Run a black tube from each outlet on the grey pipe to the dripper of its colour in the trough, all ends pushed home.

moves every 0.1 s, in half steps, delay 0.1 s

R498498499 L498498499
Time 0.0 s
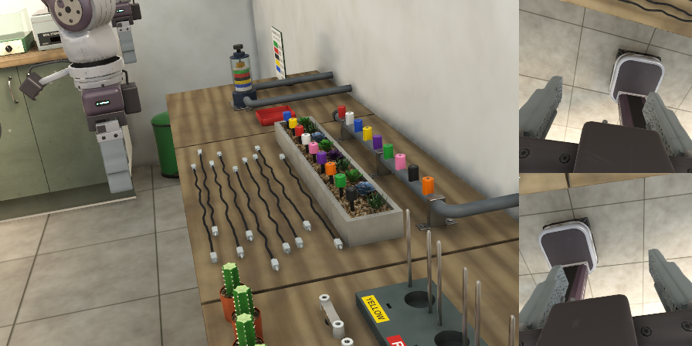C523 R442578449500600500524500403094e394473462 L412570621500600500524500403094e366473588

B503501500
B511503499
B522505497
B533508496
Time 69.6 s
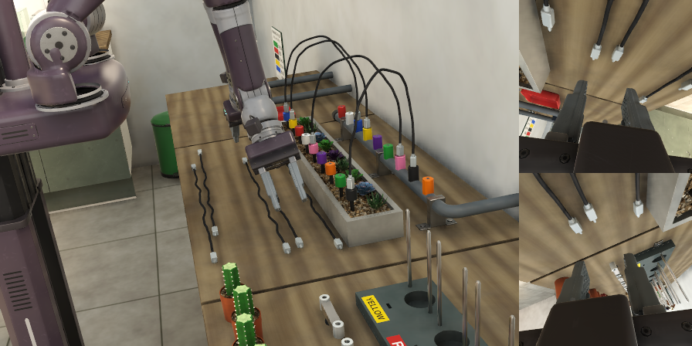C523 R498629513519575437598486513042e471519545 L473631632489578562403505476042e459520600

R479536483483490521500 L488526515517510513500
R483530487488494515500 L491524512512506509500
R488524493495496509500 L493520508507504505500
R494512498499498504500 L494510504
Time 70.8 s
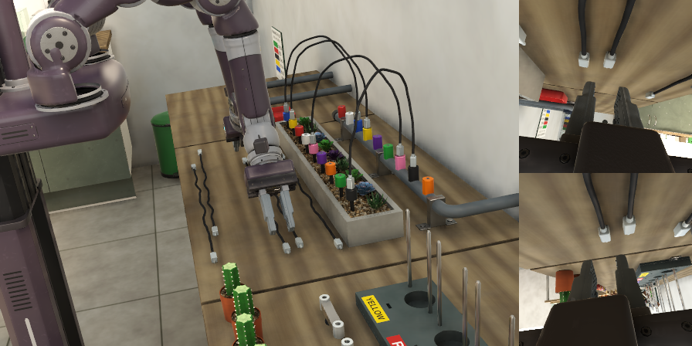C523 R495638510513571430598500519025e474531546 L471639634487571570402500481025e461533598

R498530499 L500534500
R498524499 L500526500
R497516501 L498516499
R497510501 L497510501
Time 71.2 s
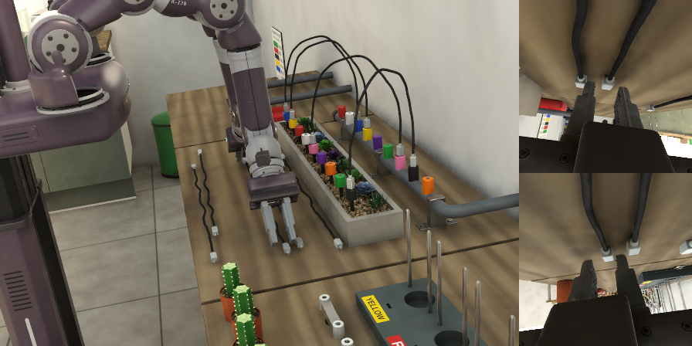C523 R495645510513571430598500518025e475537546 L472646634487570570402500482025e462538598

L497506501
R498500499
L498498499
hold
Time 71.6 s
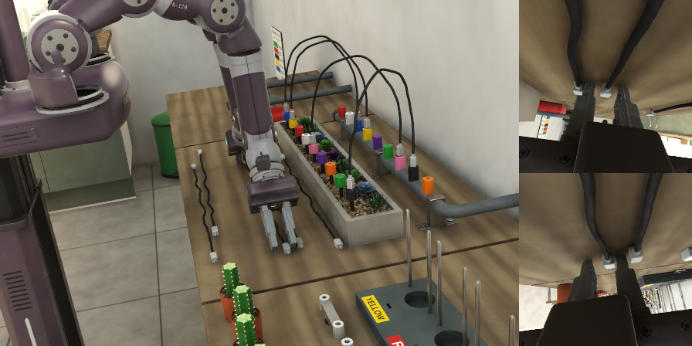C523 R495646510513571430598500518025e475538546 L471647634487570570402500482025e462539598

hold
R499498502500500500475 L497498501498500499475
hold
hold
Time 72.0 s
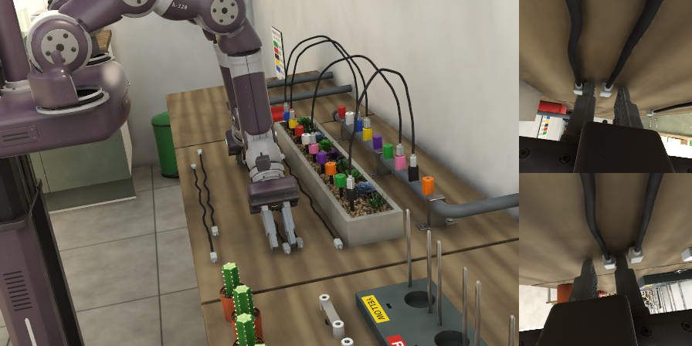C523 R495646510513571430598500518011e475538546 L471647634487571569402500482011e462539598

hold
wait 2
R498496499
R499486497503500497500 L497486501498500499500
R499474497508500497500 L497470501495500496500
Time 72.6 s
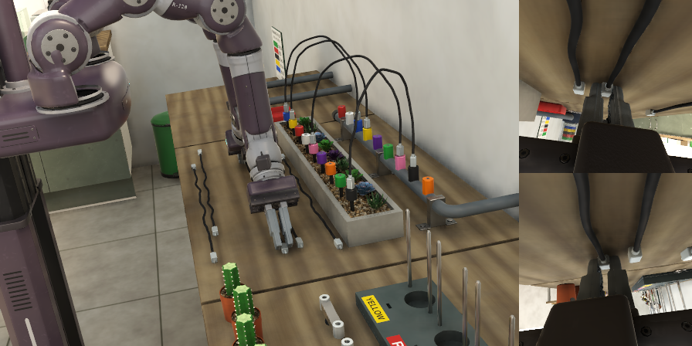C523 R495644510514572432598498518011e475536546 L472645634488572568402500482011e462538598

R502456494515502493500 L498448499486500492500
R505440493525502490500 L496430499478498490500
R507432492532502489500 L500420496475498488500
R507432492535504487500 L502418494471496487500
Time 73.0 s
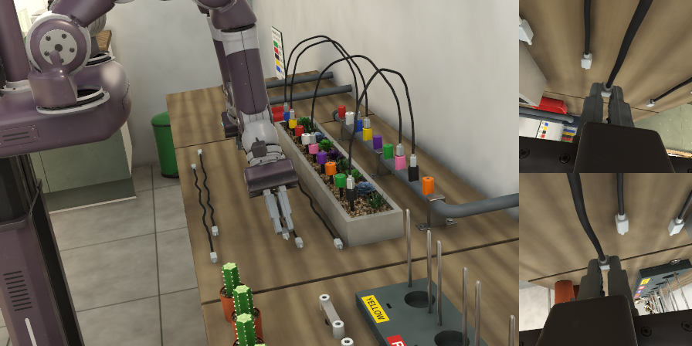C523 R497632508519582446598488516011e472520538 L472631633494583556402505482011e459519603

R508436490535506486500 L510420491470496484500
R512438492535508486500 L515422489471496485500
R514440492533508487500 L519426488471496485500
R514446492530508490500 L522434487473494486500
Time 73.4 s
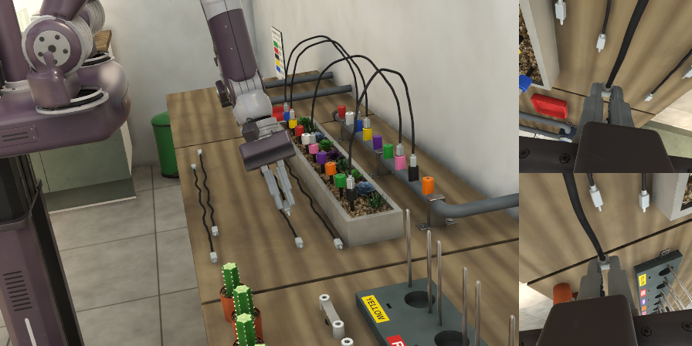C523 R499621506525590465597476508011e464503526 L475617631501592539403511478011e451498610

R511460493524506492500 L519450490478496490500
R506474496517504496500 L513468494486498492500
R503486499508502497500 L507484498
hold
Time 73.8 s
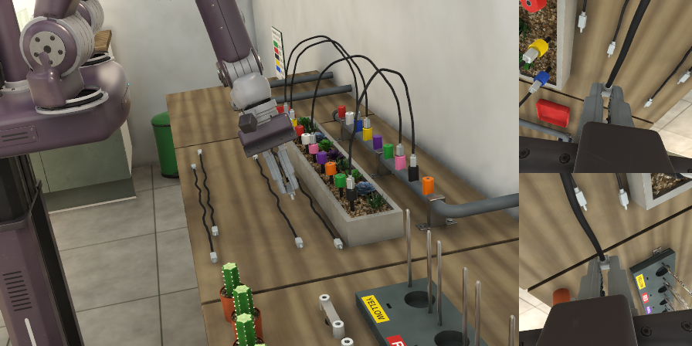C523 R501615505528593476596471502011e459497521 L478609630506596529404514474011e446491614

hold
hold
hold
R500492500504502500500 L503490499496498499500
R503484499510504497500 L510482495491498495500
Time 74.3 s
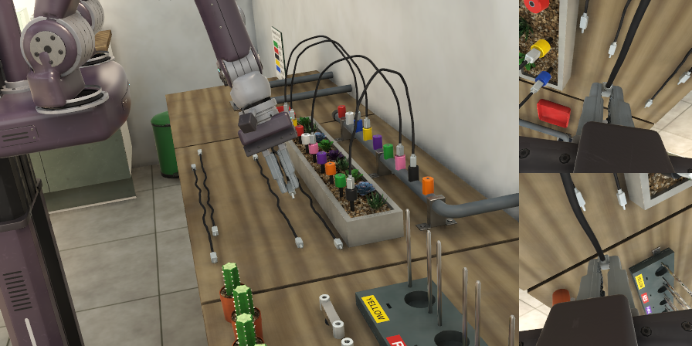C523 R501615506528593476596471501011e459496520 L478609629506596529404514474011e446490614

R507472498517506494500 L523468490485496490500
R511460498525508490500 L534458485479494488500
R515456499531512491500 L546452481473492486500
R519456501531514491500 L554454476472490483500
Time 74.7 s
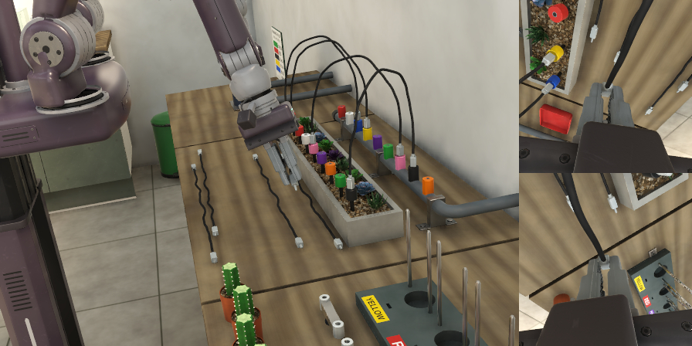C523 R503608505532594488594467492011e454491515 L484602627512598517407517469011e442484617

R519460507533514491500 L564458473470488482500
R520462514533514491500 L572464467470488482500
R519468524533516491500 L579472461470488482500
R518472530533516493500e488498493 L583480455470488482500e511510504
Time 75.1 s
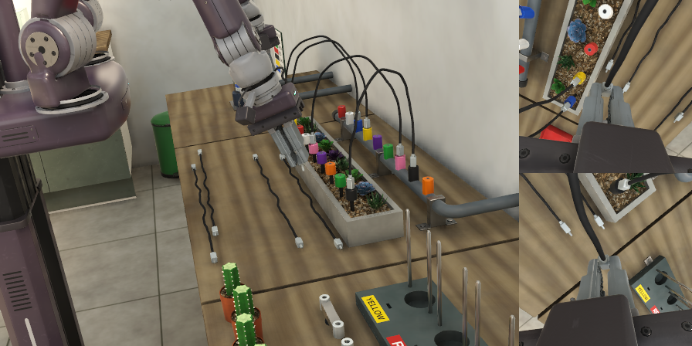C523 R508600507538592507590465474011e452486511 L499594621523597499412521457011e442484619

R518476537533518493500e490504498 L587488450470486482500e530528501
R519482541532518495500 L590496449470484484500
R522490545532518495500 L595506448470484484500
R521498546531518497500 L596514449470484484500
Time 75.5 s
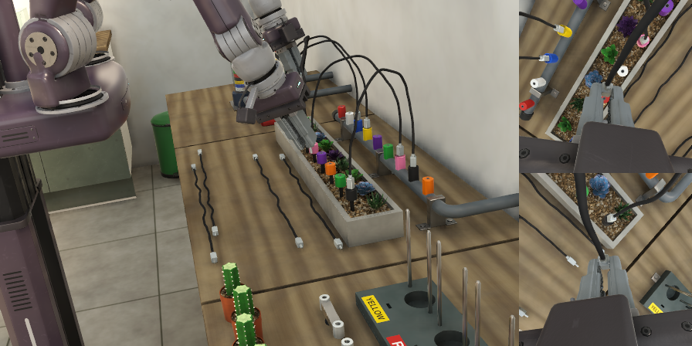C523 R512596515544587522584470455011e451488511 L517592610535592482420519443011e450491619

R520504548529518496500 L595522448471482485500
R518510548529518498500 L590528449471482487500
R518518548530518501500 L584536446471480487500
R518526549530518501500 L580544447472480489500
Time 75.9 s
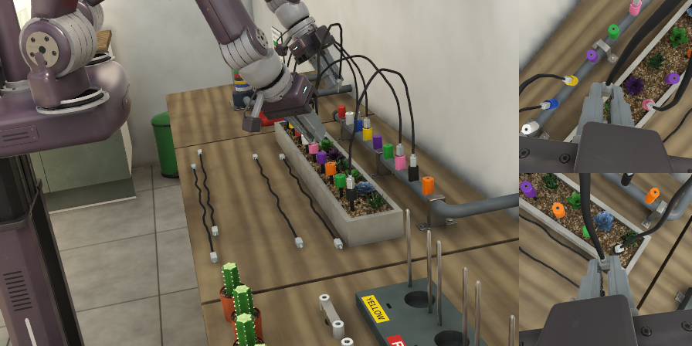C523 R517598525549580534576480438011e455493512 L537598600546584469429513430011e459506616

R520538548528518500500 L574554447472480489500
R522546545525518501500 L564560445474480490500
R521556540521514501500 L548566447479484492500
R520558533513510501500 L533564453485490494500
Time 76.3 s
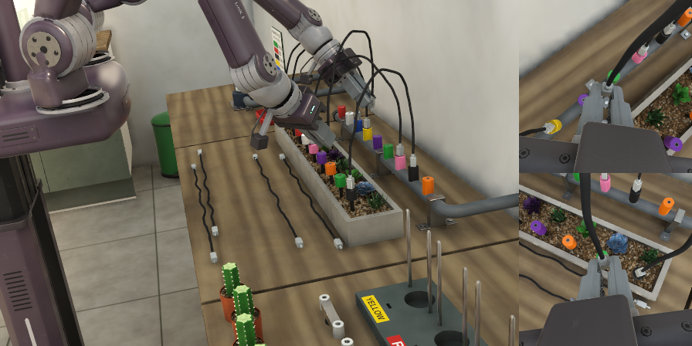C523 R522606535553573543568495426011e462504514 L552609588555574462441503419011e466526612

R513548522506506500500 L518552464491494496500
R506532513 L505536476
R500516506 L498518489
hold
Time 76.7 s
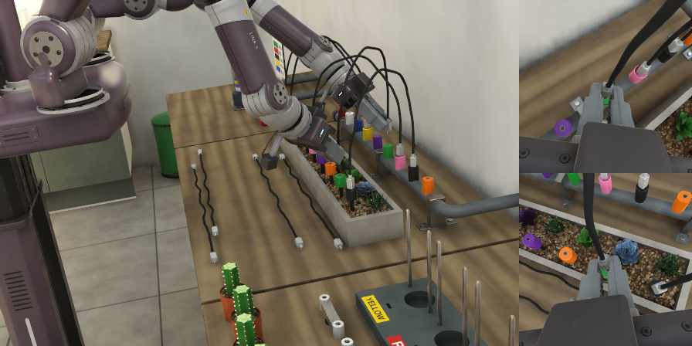C523 R525616539554571545565499424011e466512515 L557619582558571460444500417011e467536609

hold
hold
hold
L496498500
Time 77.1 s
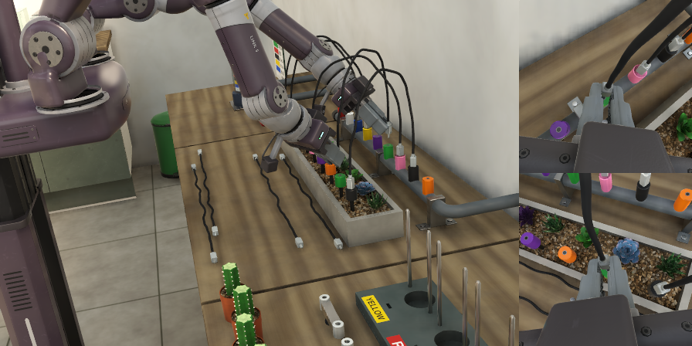C523 R525616539554571545565498424011e466512516 L557620581558571460444500417011e467537609

hold
R497498501 L496498500
R497502501 L496502500
R497506501 L496506500
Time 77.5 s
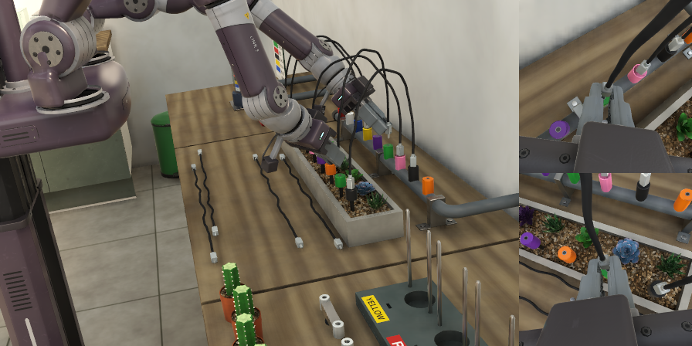C523 R525616539554571545565498424011e466512516 L556620581558571460444500417011e467537609

R497512501 L496510500
R497516501 L494512500
R497516501 L493514502
R497512501 L495514502
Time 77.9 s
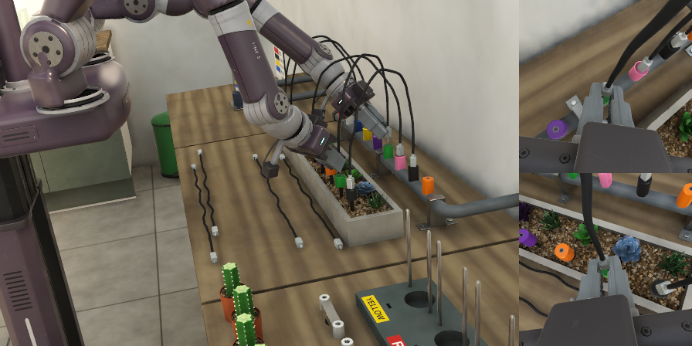C523 R525620539554571545565498424011e467515515 L556623581558571460444500417011e467539609

R497510501 L495512502
R497508501 L497508501
R497508501 L496508500
hold
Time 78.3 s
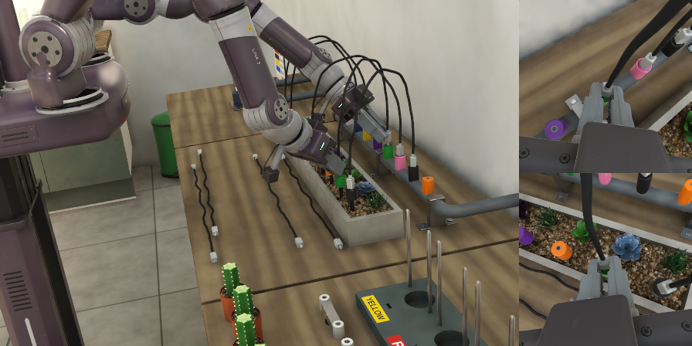C523 R525621539555571545565498424011e468517515 L556624581559570460444500417011e467541609

hold
R499506502 L496508500
R499508502
R499510502 L496512499
R499512502 L498516499501500503500
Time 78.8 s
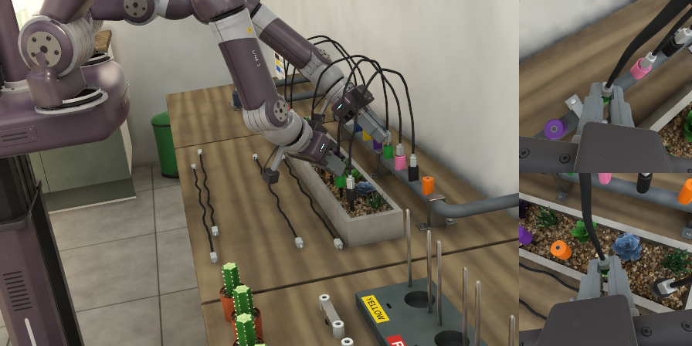C523 R525622539555571545565498424011e468517515 L556625581559570460444500417011e467542609

R500516504 L498520499
R500522504499500504500 L498524499503500503500
R500526504498500506500 L499530497502500505500
R502530505 L501536498
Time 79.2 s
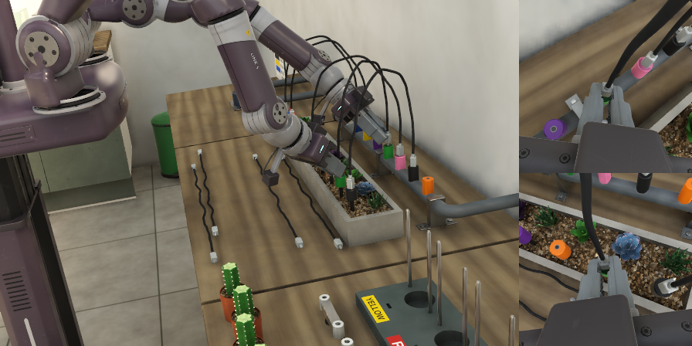C523 R525622539556570545565498424011e468519515 L556625581559570460444500417011e467544609

R502532505495498507500 L501538498
R502532505 L501540498
L501540496503500508500
R502528505496500509500
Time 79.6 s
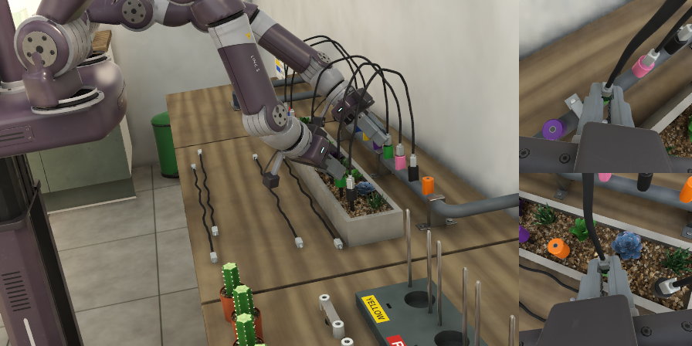C523 R525623539555570545565497424011e469520515 L556626581559571460443500417011e467547610

hold
hold
R500514504498500506500 L498518499501498503500
R499504502500500504500 L496504500
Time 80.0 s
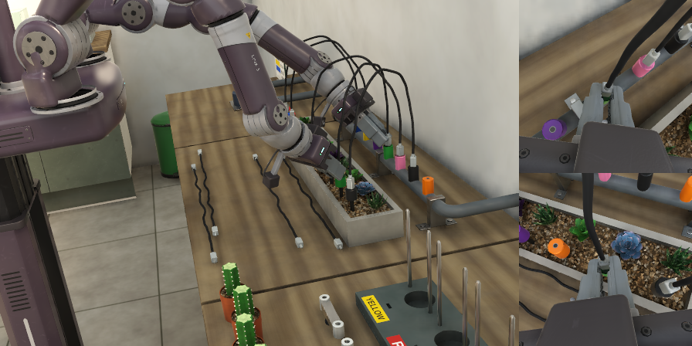C523 R525623539555570545565498424011e469519515 L556626581559570460444500417011e467546609

R499500502 L496500500501500503500
R499500502500500500519 L496500500500500500519
L497500501500500500500
hold
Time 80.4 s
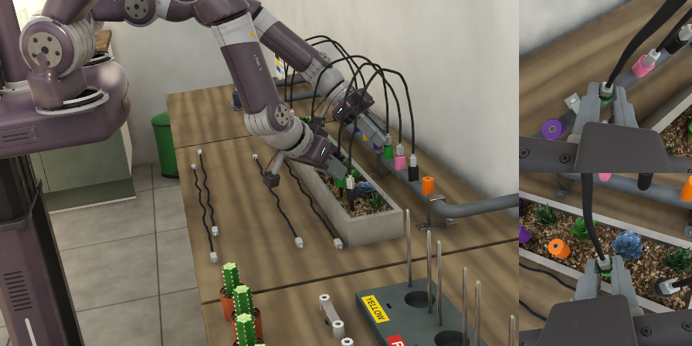C523 R526624539554571546565499424030e468519515 L556627581558571460444500417030e467544609

hold
hold
L494496500
R496496500
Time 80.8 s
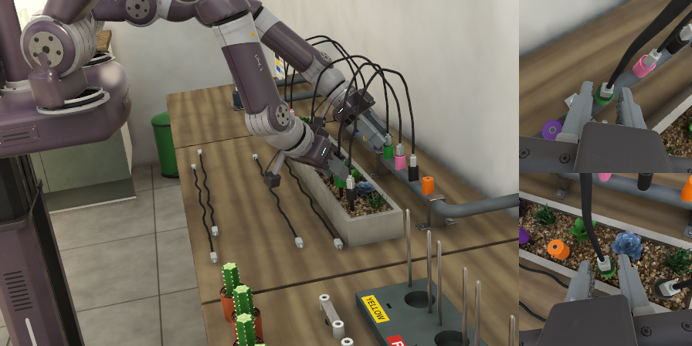C523 R525623539554571546565499424030e468518515 L556627581558571460444500417030e467543609

R491492496 L492490505
R486484492 L483482511
R477470483497498501500 L473470520502500501500
R466462476495498502500 L463462529503502503500
